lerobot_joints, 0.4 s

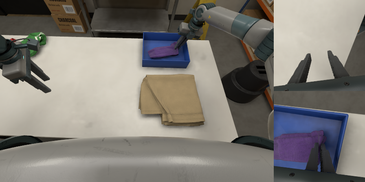R joints 73 35 -87 63 -90 66 -153, 760 -264 836, 11 23 -97, -1 -97 -24, 7. L joints 84 79 -86 139 88 -89 -8, 385 377 999, 0 0 -100, -93 -37 0, 50. Torso joints 756. Base. Head 0 63. Camera 119 0 1461, 45 0 -89, 0 -100 0
{"right_j1.pos": 72.9, "right_j2.pos": 34.5, "right_j3.pos": -86.6, "right_j4.pos": 62.9, "right_j5.pos": -90.3, "right_j6.pos": 65.9, "right_j7.pos": -152.5, "right_grip.pos": 5, "left_j1.pos": 84.3, "left_j2.pos": 78.7, "left_j3.pos": -86.2, "left_j4.pos": 139.2, "left_j5.pos": 87.5, "left_j6.pos": -89.5, "left_j7.pos": -7.8, "left_grip.pos": 39, "t1.pos": 756.3, "forward.pos": 0.0, "left.pos": 0.0, "turn_left.pos": 0.0, "pan.pos": 0.1, "tilt.pos": 62.9}

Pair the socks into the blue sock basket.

{"right_j1.pos": 72.6, "right_j2.pos": 34.7, "right_j3.pos": -86.4, "right_j4.pos": 62.7, "right_j5.pos": -90.1, "right_j6.pos": 65.7, "right_j7.pos": -153.0, "right_grip.pos": 5, "left_j1.pos": 84.3, "left_j2.pos": 78.7, "left_j3.pos": -86.2, "left_j4.pos": 139.2, "left_j5.pos": 87.5, "left_j6.pos": -89.5, "left_j7.pos": -7.8, "left_grip.pos": 39, "t1.pos": 756.3, "forward.pos": 0.0, "left.pos": 0.2, "turn_left.pos": 0.0, "pan.pos": 0.0, "tilt.pos": 62.8}
